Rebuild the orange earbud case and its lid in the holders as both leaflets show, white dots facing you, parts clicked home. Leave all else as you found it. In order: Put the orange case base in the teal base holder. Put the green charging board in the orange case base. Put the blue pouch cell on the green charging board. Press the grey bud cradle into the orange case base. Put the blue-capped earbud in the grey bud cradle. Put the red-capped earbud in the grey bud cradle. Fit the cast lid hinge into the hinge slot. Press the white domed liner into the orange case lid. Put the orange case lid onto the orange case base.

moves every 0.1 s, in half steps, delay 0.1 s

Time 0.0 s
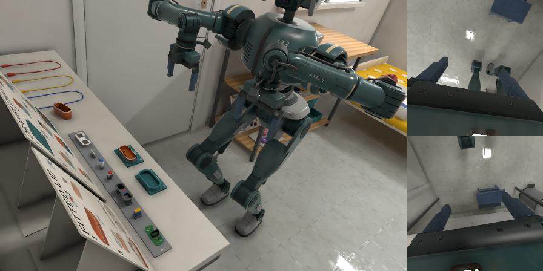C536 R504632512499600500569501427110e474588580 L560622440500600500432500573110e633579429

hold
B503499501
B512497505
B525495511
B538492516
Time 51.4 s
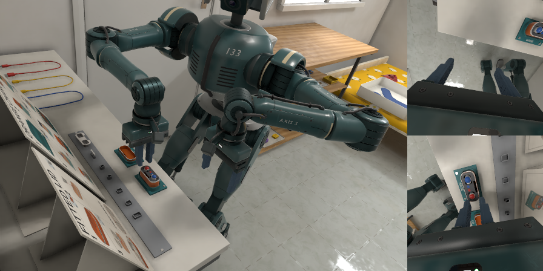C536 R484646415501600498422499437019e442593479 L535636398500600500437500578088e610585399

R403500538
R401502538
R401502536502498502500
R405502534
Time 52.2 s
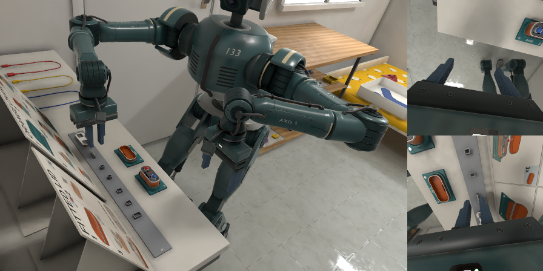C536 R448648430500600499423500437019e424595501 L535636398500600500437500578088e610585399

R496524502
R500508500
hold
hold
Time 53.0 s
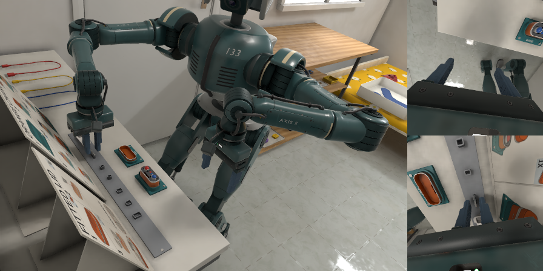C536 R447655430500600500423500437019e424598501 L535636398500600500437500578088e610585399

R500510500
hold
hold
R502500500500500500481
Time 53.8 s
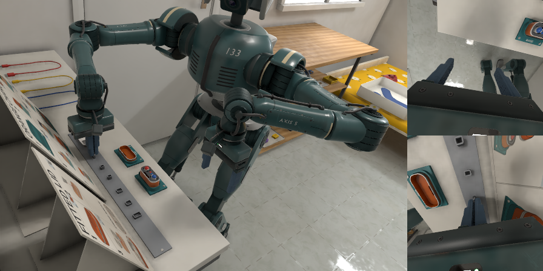C536 R447657430500600500423500437002e424599501 L535636398500600500437500578088e610585399

hold
R500480500
R500462500
R504450500
R512452502
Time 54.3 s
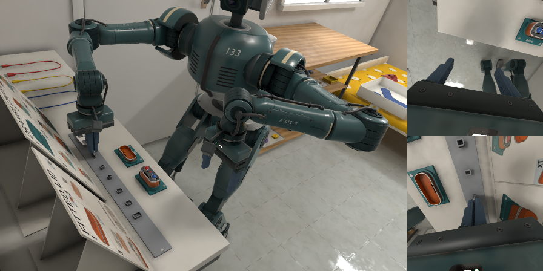C536 R447652430500600499423500437002e424596501 L535636398500600500437500578088e610585399

R534462505e506474490
R556476509
R576490510
R582500510
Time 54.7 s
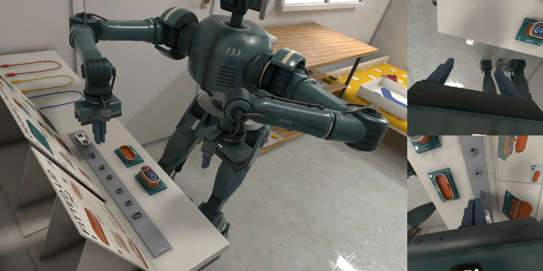C536 R456645431500600499423500437002e425592499 L535636398500600500437500578088e610585399

R566512508
R544522507
R522530503
R510530502
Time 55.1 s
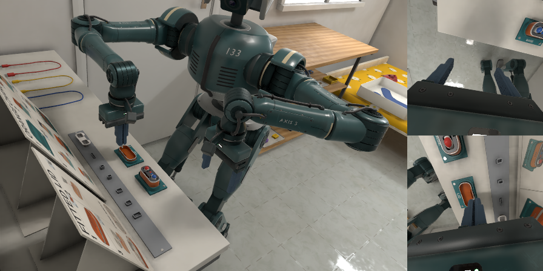C536 R468648433500600499423500437002e427594496 L535636398500600500437500578088e610585399

R502520500
hold
R500500500
hold
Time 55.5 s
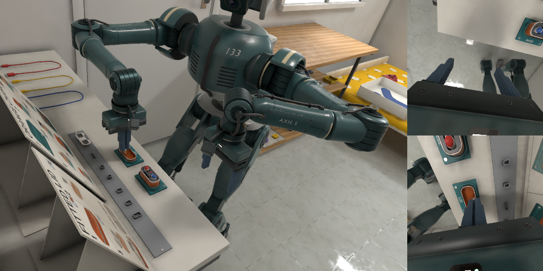C536 R469651433500600499423500437002e427595496 L535636398500600500437500578088e610585399

R500500500
R500508500
R502516502
R502520502
R500518500
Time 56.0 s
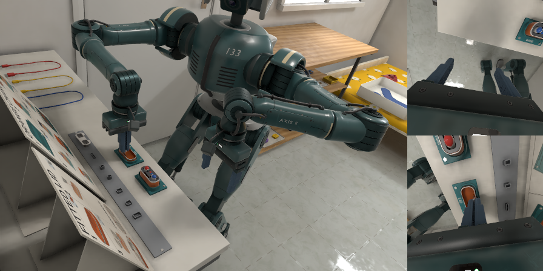C536 R469653433500600499423500437002e427596496 L535636398500600500437500578088e610585399

hold
R500504500
L500500500
hold
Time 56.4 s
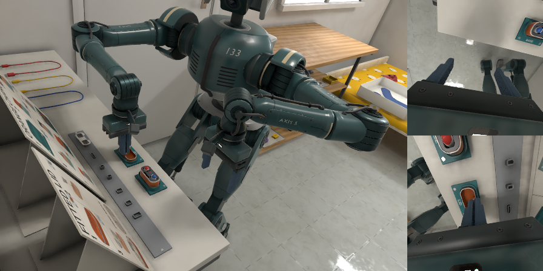C536 R469655433500600499423500437002e427597496 L535636398500600500437500578088e610585399

hold
R500510500
R500518500
R500522500
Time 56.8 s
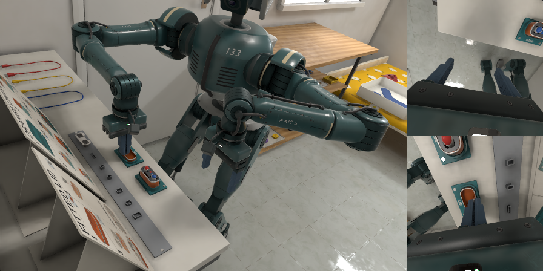C536 R469655433500600499423499437002e428598496 L535635398500600500437500578088e610585399

hold
R500510502
R500500502
R500496502
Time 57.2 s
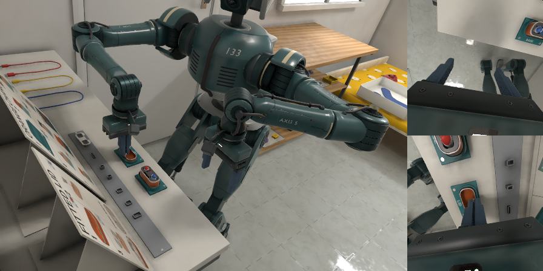C536 R469655433500600499423499437002e428598495 L535636398500600500437500578088e610585399

R500496502
hold
hold
R500502500
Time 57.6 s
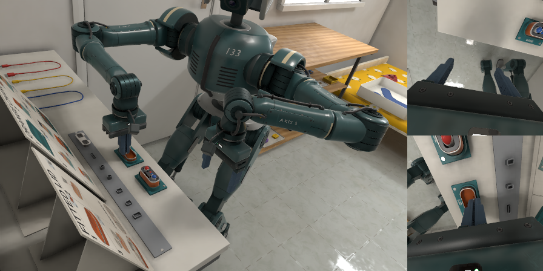C536 R469655433500600499423500437002e427597496 L535636398500600500437500578088e610585399

R500504500500500500512
hold
hold
hold
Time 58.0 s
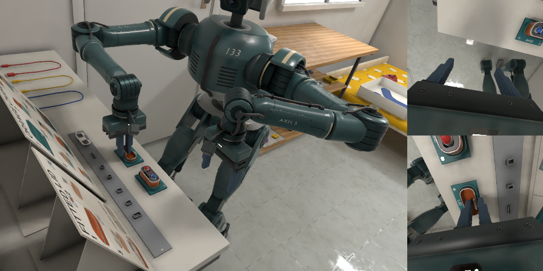C536 R469655433500600499423500437014e427598496 L535636398500600500437500578088e610585399

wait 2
R500480500500512500540
R498462500500526500540
R484452504502546500540
R466458513502562500540
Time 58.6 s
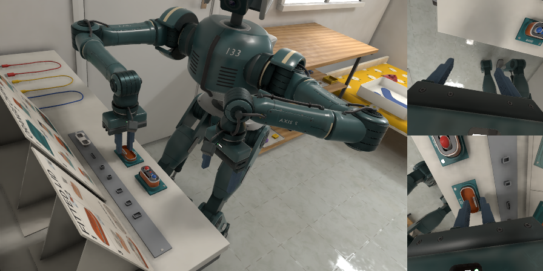C536 R469650433500600499415500447031e427595496 L535636398500600500437500578088e610585399

R442474519502570500540
R429490526500572500534
R421500528500574500500
R421500528502574500500
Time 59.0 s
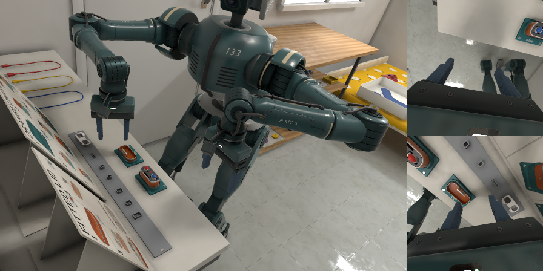C536 R458645437500600500401500489062e423593503 L535636398500600500437500578088e610585399

R421502528502574500500
R425506526502572500500
R439518522502568500500e487502538
R456530515502564500500e493502524
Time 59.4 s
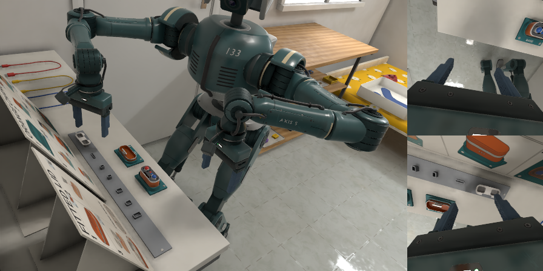C536 R440646443500600500412500548078e418594516 L535636398500600500437500578088e610585399

R476536509500552502500e496510510
R492532504500536502500
R500520500500518500500
hold
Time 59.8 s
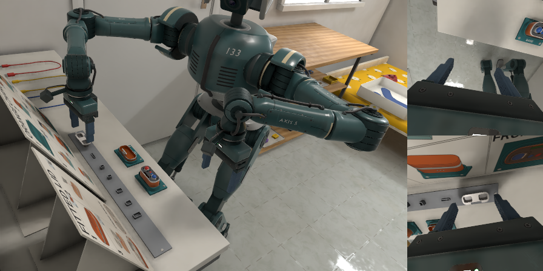C536 R436653445500600500433500574078e417596517 L535635398500600500437500578088e610585399

hold
hold
R500508502500500500500
R500516502
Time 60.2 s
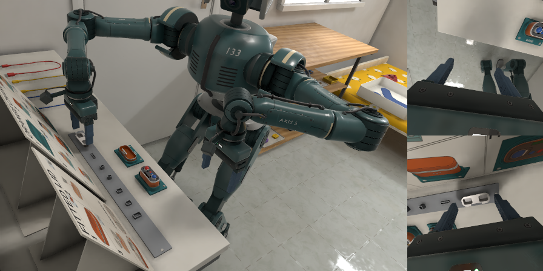C536 R436654445500600500434500575078e417596517 L535636398500600500437500578088e610585399

R500518502
R500514500
R500510500
R500504500
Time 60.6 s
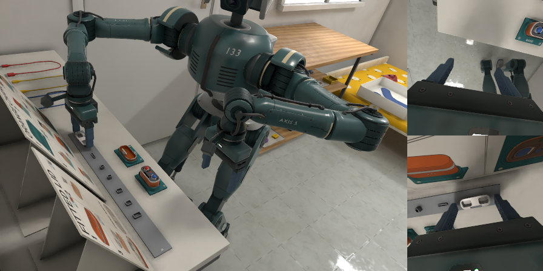C536 R436657445500600500434500575078e417598518 L535636398500600500437500578088e610585399

hold
R500500500500500500460
R500500500500500500460
R500500500500500500460
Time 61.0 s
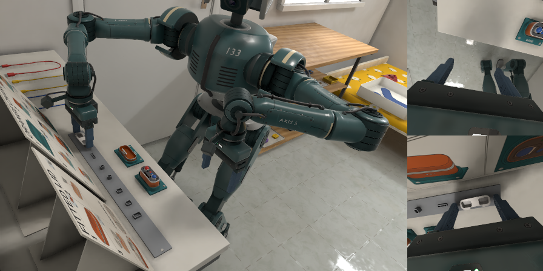C536 R436657445500600500434500575067e417598518 L535636398500600500437500578088e610585399

R500500500500500500460
R500500500500500500490
R500500500500500500490
R500500500500500500490
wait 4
R500484500500494500500
R500468500500482500500
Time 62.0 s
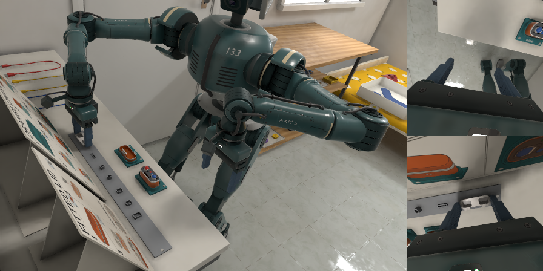C536 R436657445500600500434500575063e417598518 L535636398500600500437500578088e610585399

R500456500500458500500
R502458500500436500500
R512464496498426500500
R522472493500422500500
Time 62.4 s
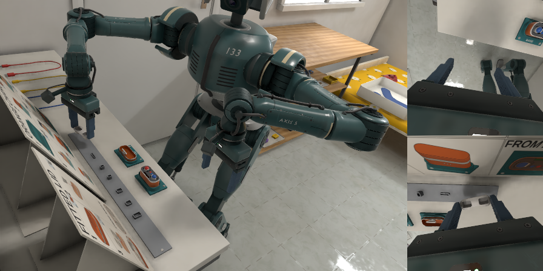C536 R436648445500600500412500547063e417594517 L535636398500600500437500578088e610585399

R528480491500420500500
R534490489500420500500
R540496489498422500500
R544500489498422500500e509492476
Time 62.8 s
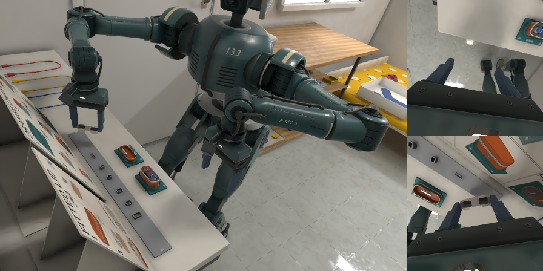C536 R443645443500600500400500491063e419593513 L535636398500600500437500578088e610585399

R544500487500420500500
R544500487500420500500
R546500487500420500500
R546502487498420500500
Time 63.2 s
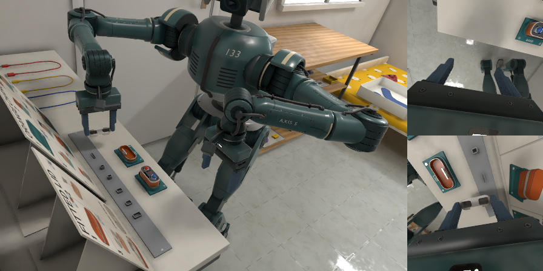C536 R452645440499600500422500438063e421593507 L535635398500600500437500578088e610586399

R546500487498422498500
R546500487500422498500
R546500487500420500500
R544502487498420500500
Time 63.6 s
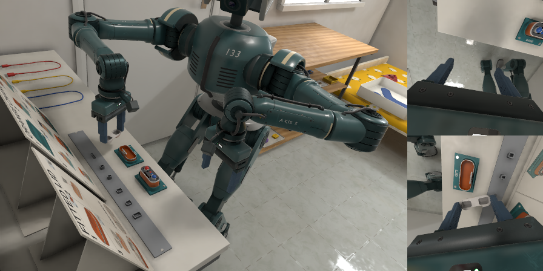C536 R461645438500600500462500408063e423593503 L535636398500600500437500578088e610586399

R538506489498422500500
R532510491500422500500
R526520491500422500500e510504484
R518528494498424500500
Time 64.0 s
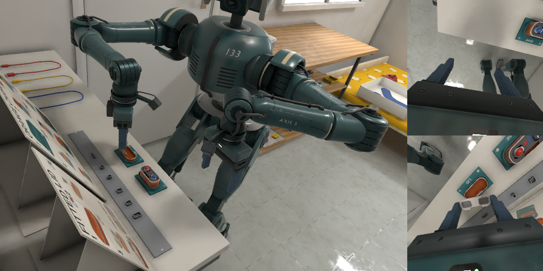C536 R469646435500600500526500403063e427594496 L535636398500600500437500578088e610585399

R510528498498438500500
R504524500500456500500
R500512500500476500500
hold
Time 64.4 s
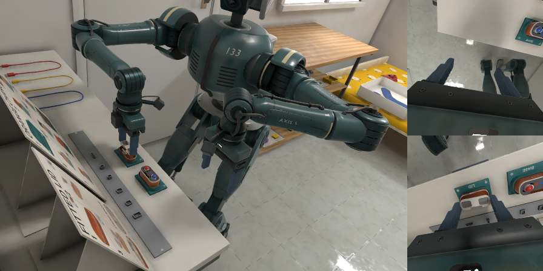C536 R471652435500600500562500422063e427597496 L535636398500600500437500578088e610585399

hold
hold
R500508500
R500514502
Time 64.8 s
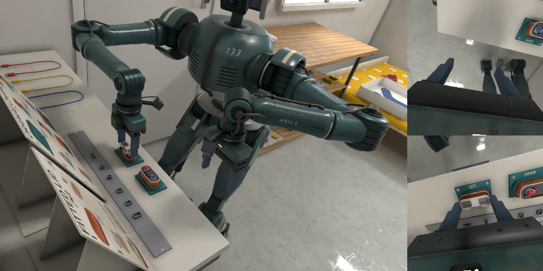C536 R471652435500600499563500423063e427597496 L535636398500600500437500578088e610585399

R502520502500498500500
R500518500
R500512500
R500504500
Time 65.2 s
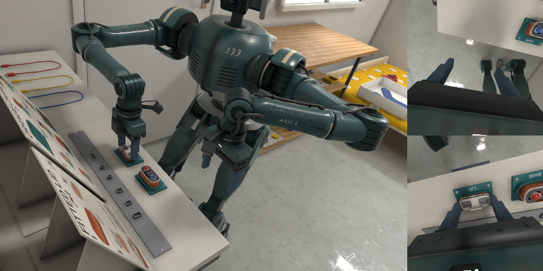C536 R471656435500600499564500423063e427598496 L535635398500600500437500578088e610585399

hold
hold
R500504500500500500510
R500504500500500500508
hold
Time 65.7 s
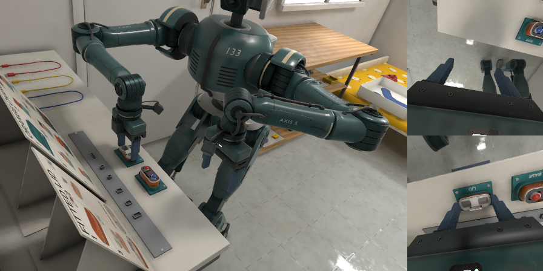C536 R471656435499600500564500423071e428598495 L535636398500600500437500578088e610585399

hold
R502500502
R502494502
R504492502500500498460
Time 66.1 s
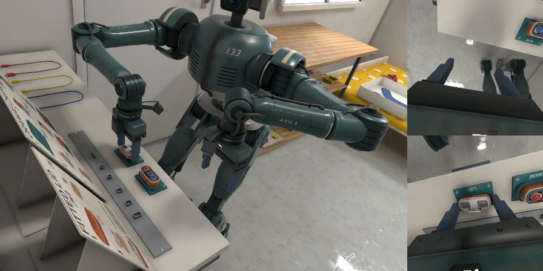C536 R472656435499600500564500423071e428598496 L535636398500600500437500578088e610585399

R502492502500502498460
R500498502500500500460
R500500500500500500460
R500500500500500500460
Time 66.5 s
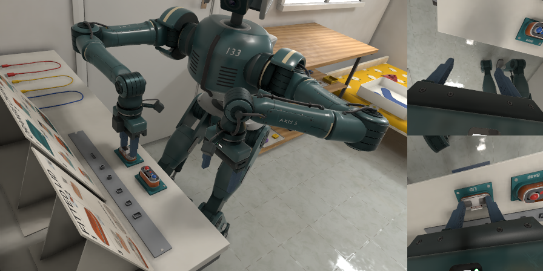C536 R472655435500600500564500423035e427598496 L535636398500600500437500578088e610585399

R500500500500500500465
R500500500
hold
hold
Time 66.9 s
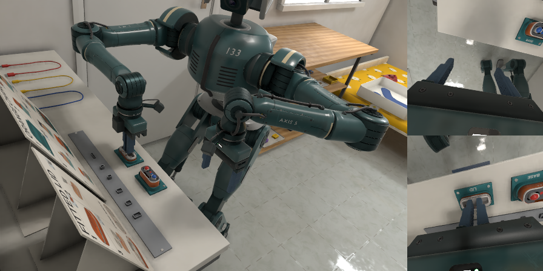C536 R472655435500600500564500423000e427598496 L535636398500600500437500578088e610585399

hold
R500504500
R500514500
R500522500
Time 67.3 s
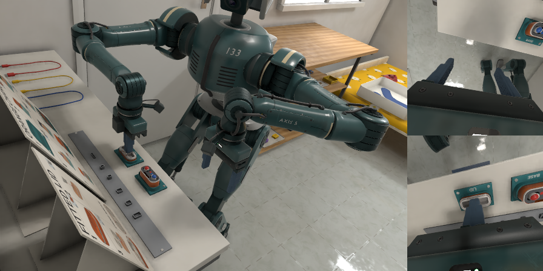C536 R472656435500600500564500423000e427598496 L535636398500600500437500578088e610585399

R500528500
R500534500
hold
R500524500
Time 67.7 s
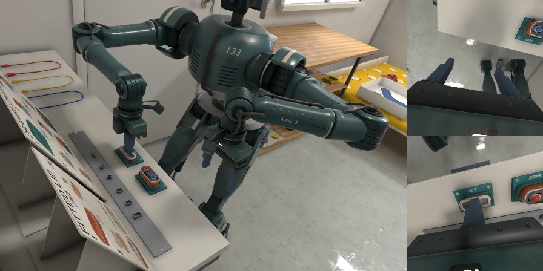C536 R472656435499600499564499423000e427599496 L535635398500600500437500578088e610585399

R500508500
R500492500
R500476500
R500472500
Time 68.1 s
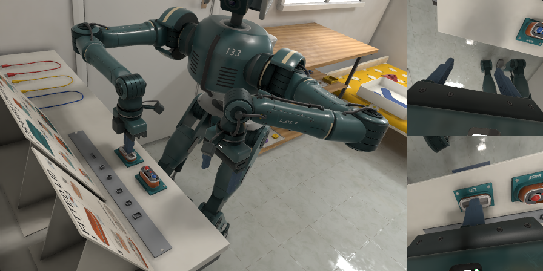C536 R472655435500600500564500423000e428598496 L535636398500600500437500578088e610585399

hold
hold
hold
hold
R500500500500522500540
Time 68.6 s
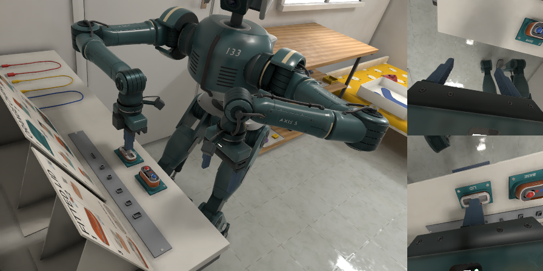C536 R472652435500600500564500423000e427597496 L535635398500600500437500578088e610585399

R500500500500546500540
R498500500502564500540
R498500498502576500540
R500500498500582500540
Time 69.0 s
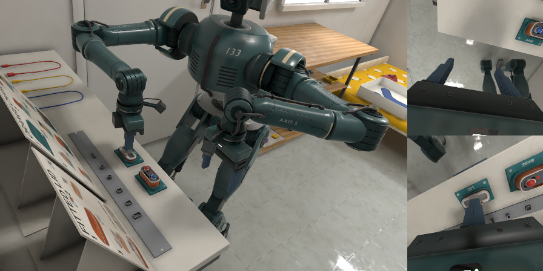C536 R472652435500600500533500406007e427597496 L535636398500600500437500578088e610585399

R500500498500582500534
R500500500500582500500
R498502500500582500500
R498502500500582500500
